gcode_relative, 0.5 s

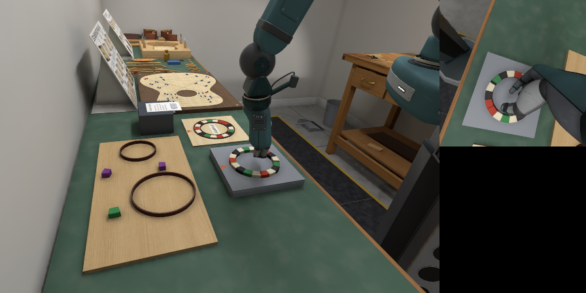R 435 150 77, 4 -63 -78, -22 75 -62, 15, tips 15 25 124, 15 68 125, 6 44 74. Base. Camera 376 767 429, 23 -83 -51, -95 -31 6

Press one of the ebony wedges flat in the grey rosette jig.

G91 G1 X28.9 Y-2.4 Z-0.1 A15.7 B-9.7 C-50.9 S15.4
